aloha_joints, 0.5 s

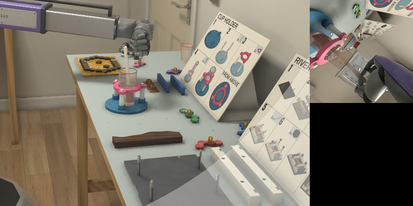R joints 5 86 235 -89 -92 4, 706 -280 186, -69 -73 -2, 73 -69 0, 0, tips 18 37 104, 19 58 103, 7 33 70, -8 29 64, -17 31 56. Torso joints 600. Base. Camera 818 -1889 659, 0 93 -37, 100 2 4
[0.082, 1.508, 0.235, -1.555, -1.599, 0.077, 0.00, 0.018, 0.037, 0.104, 0.019, 0.058, 0.103, 0.007, 0.033, 0.070, -0.008, 0.029, 0.064, -0.017, 0.031, 0.056, 0.600, 0.000, 0.000, 0.000]

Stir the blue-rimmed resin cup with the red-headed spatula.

[0.123, 1.509, 0.236, -1.558, -1.560, 0.075, 0.00, 0.017, 0.039, 0.101, 0.020, 0.053, 0.101, 0.007, 0.033, 0.070, -0.008, 0.029, 0.062, -0.017, 0.031, 0.057, 0.600, 0.000, 0.000, 0.000]
